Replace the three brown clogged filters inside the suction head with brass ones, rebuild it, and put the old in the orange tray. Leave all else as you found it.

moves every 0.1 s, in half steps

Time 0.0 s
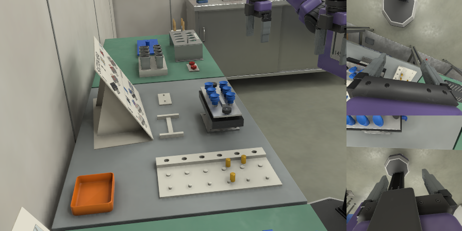C527 R570589568500600500469500595094e596543648 L606586492500600500531500405094e660541428

hold
B503500495
B511500483
B522499466
R493502502 B533499450
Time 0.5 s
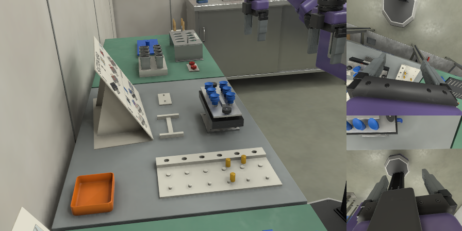C527 R567589573500600500475500597094e597543650 L598585494499600500525500403094e651541427

R490504503 L489502501 B542498438
L492502504 B548497429
B551496423
R502500504 B550497426
B546497433
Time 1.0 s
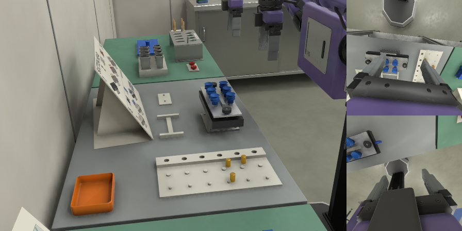C527 R551589594500600500499500600094e600543661 L562586510500600500501500400094e599541432

B540498441
R504498498 B531498453
L504498498 B520499471
hold
R505496494
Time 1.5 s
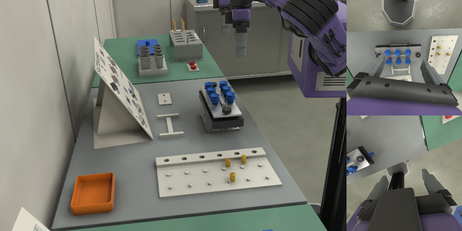C527 R546589606500600499511501599094e604543667 L547586521500600500489500401094e570541441

R505496494
hold
hold
hold
L500500500
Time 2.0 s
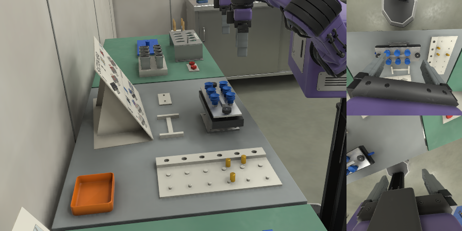C527 R546589605500600500511500599094e603543667 L548586521500600500489500401094e571541440

hold
hold
hold
hold
R493506479500498500500 L490512487500502500500
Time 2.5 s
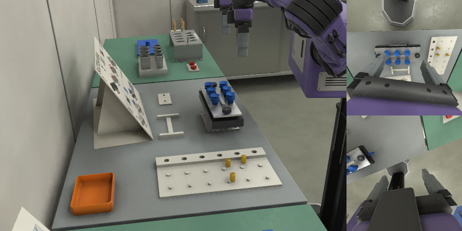C527 R547589605500600500511500599094e603543667 L548586520500600500489500401094e571541440

R485512455500498500460 L479528468500504500460
R474522420500496500460 L465548444500506500460
R464528397500494500460e426468436 L453560427500508500465
R458532382500492500486e414472422 L448566421500510500500
R456534378500492500500e410478414 L450564425500510500500
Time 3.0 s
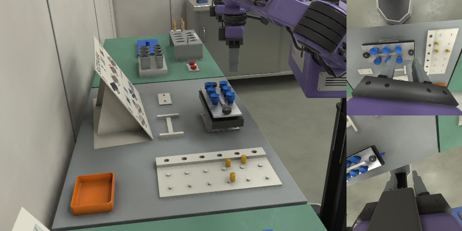C527 R540594587501600500507499600044e591537656 L539597508500600500484500401044e574549433

R457534377499492502500e414486406 L462552442500508500500
R459534378499492502500e419492403 L474538459
R461532382499492502500e429500403 L485520478
R463530392499492502500e438506408
R470524412
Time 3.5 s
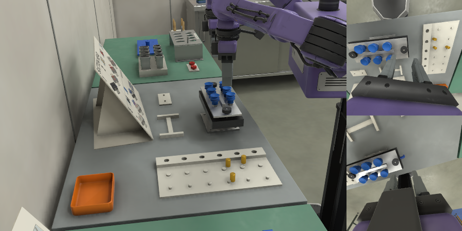C527 R531601562501600501501499600044e574535635 L535603501500600500481501402044e576555428

R478518437498496503500
R489510466
R496502486499498502500
R500500497
hold
hold
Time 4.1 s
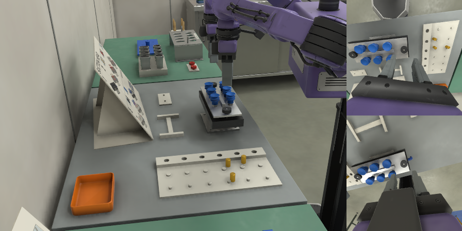C527 R529603555500600500500500600044e570536628 L535603501500600500481500402044e576555428

R498520499500520500500 L500520500500502500497
R500542500500542500500e497500495 L500542500
R500568500500568500500e496498486 L502570501
R500584500497584500500e495498481 L500584500
R497592500499592502500e497496472 L500594500
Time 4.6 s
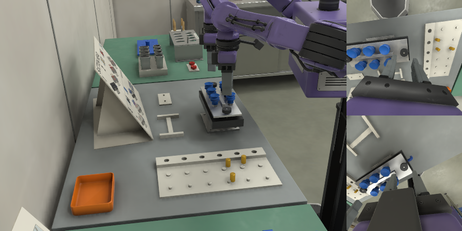C527 R529613555500600500533499594044e570536625 L535613501500600500481500402041e575558427

R499590502499590502500e495496468 L500590500
R499572502499574502500e495498471 L502574501
R500552500499556502500e496498476 L502554501
R500528500499532502500e498500486 L502530501
R500512500e499500494
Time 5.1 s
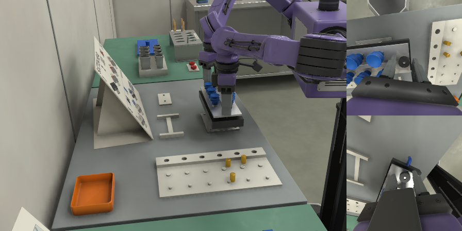C527 R529628555500600500576500565044e569535619 L535628501500600500481500402041e573563427

L500502500
hold
hold
R500500500500450500476 L499500502500450500479
R501500498500400500500e477538533 L499500502498400499500
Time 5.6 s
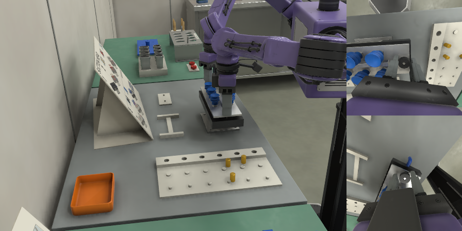C527 R529628555500600500567500574029e568536620 L535628501500600500494500400028e573563427

R500500500500360500500 L500500500498360499500
R498500499500352500500e468560544 L500500500498352499500
R498500499500350500500 L500500500499350502500
R498500499500350500500e474564536 L500500500499350502500
R498500499500350500500 L500500500499350502490
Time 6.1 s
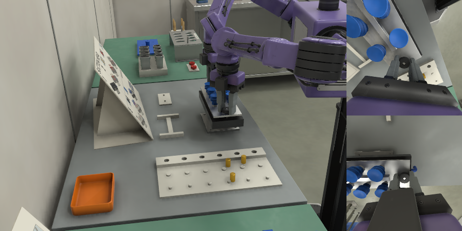C527 R529628555500600500464500593029e562547628 L535628501500600500587500450028e572564427

R498500499500350500500e478566528 L501498498500350500500
R498500499500350500500 L501498498500350500500
R498500499500350500500e481566521 L501498498500350500500
R498500499502350501500 L501498498500350500500
R498500499502352501500e486564514 L501498498500350500500e498514499
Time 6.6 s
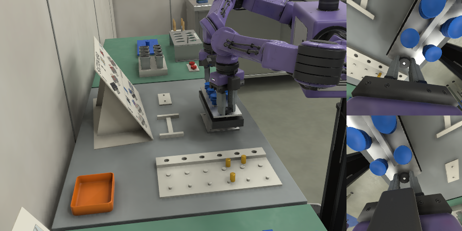C527 R529628555500600500400500507029e558560633 L534628501500600500583500556028e572566426

R497500500502352501500 L501498498500350500500
R497500500500352500500e490562510 L503498500498350499500
R497500500500350500500 L503498500498350499500
R497500500500350500500e492564504 L503498500498350499500
R497500500500350500500 L503498500498350499500
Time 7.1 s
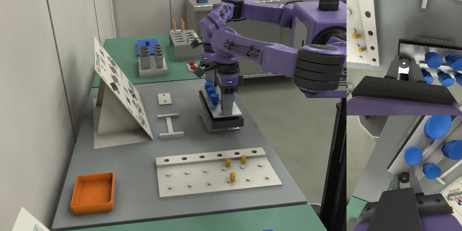C527 R529628555501600500450500413029e556573635 L534628501500600500485500599028e572568426

R498500499499350502500e494564498 L503498500498350499500
R498500499499350502500 L503498500498350499500
R498500499499350502500e498562493 L503498500498350499500
R498500499499350502500 L502498501498350499500
R498500499499350502500e500564487 L502498501498350499500
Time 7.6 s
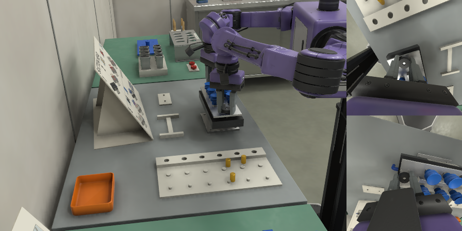C527 R529628555500600500557500418029e555585634 L534628501500600500404500529028e572570426

R498500499499350502500 L502498501500350500500
R498500499499360502500e502560484 L502498501500358500500e498514499
R498500499499400502500 L502498501500400500500
hold
L502500501500486500500
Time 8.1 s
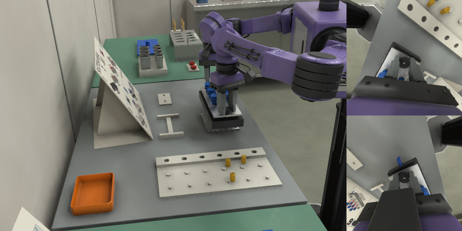C527 R529628556500600500598500481029e556595632 L535628501500600500412500453028e571572425

hold
R498500499500500500500
hold
hold
R500500500 L500500500500500500500
hold
hold
hold
R500500500500500500500
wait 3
R500500500500508500510 L500500500500508500511
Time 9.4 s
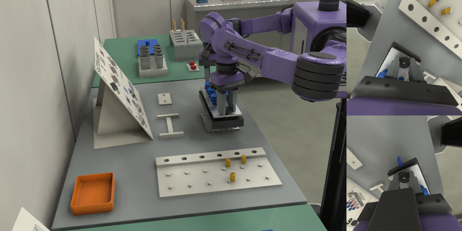C527 R529628555500600500598500481030e556595632 L535628501500600500412500453028e572573425

R498500499500550500500 L500500500500550500500
R498500499500598500500e497462508 L502500501500600500500
R498500499500636500500 L502498501500636500500
R500500500499648502500e500446516 L502498501500648500500
R499498502499650502500 L499498502500650500500
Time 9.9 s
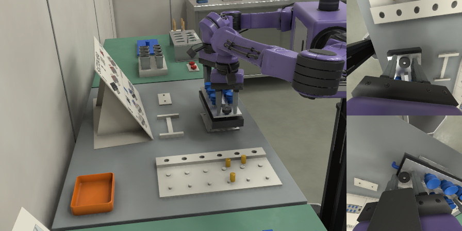C527 R529628555500600500555500417039e555587634 L535628501500600500405500530039e572571426

R502498501499648502500e501446508 L500500500500650500500e500490503
R500498500498648499500 L500500500500650500500
R500500500498648499500e503450502 L500500500502648501500
R499498502498650499500 L500500500502650501500
R502500501500650500500e506448499 L500500500502650501500
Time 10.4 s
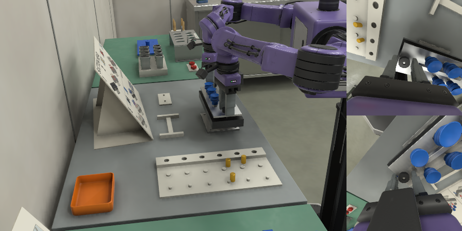C527 R529628555500600499449499414039e556575635 L535628501500600500486500599039e572568426

R502500501500650500500 L500500500500650500500
R501500498500650500500e508446493 L500498500500648500500
R500498500498650499500 L500500500500648500500
R500498500498648499500e511444489 L500500500500650500500e500496500
R500498500498648499500 L502500501500650500500
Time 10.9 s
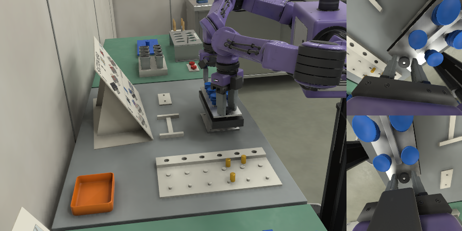C527 R529628555500600499400500509039e558562634 L535628501500600500583500556039e572566426

R500498500500648500500e514444483 L500498500500650500500
R500500500500650500500 L500500500501650498500
R500500500500650500500e517446478 L500500500501650498500
R500500500498650499500 L500500500500650500500
R500498500498648499500e522444472 L500498500500650500500
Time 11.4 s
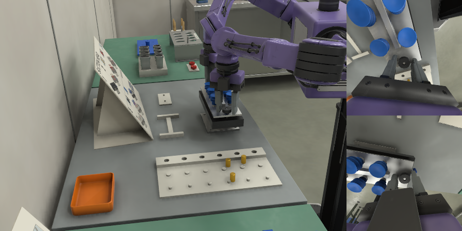C527 R529628555500600500465500594039e562550629 L535628501500600500586500449039e572565426

R500498500500648500500e525442469 L500500500500650500500
R502498501500648500500 L500500500500650500500
R502500501500650500500e529444460 L500500500500650500500
R500498500500642500500 L500498500500640500500
R500498500500600500500 L502500501500600500500
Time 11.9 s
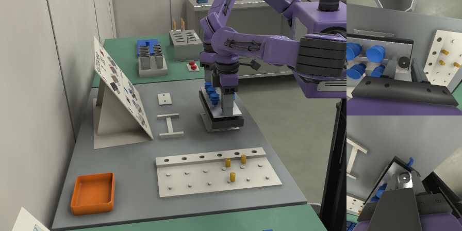C527 R529628555500600500568500574039e568537621 L535628501500600500494500400039e573562427

R499498502500542500481 L500500500500544500481
R500500500500464500500e491516518 L500500500500466500500
R498500499500404500500 L500500500498404499500
R498500499500364500500e469556549 L500500500500364500500
R498500499500352500500 L500500500500352500500
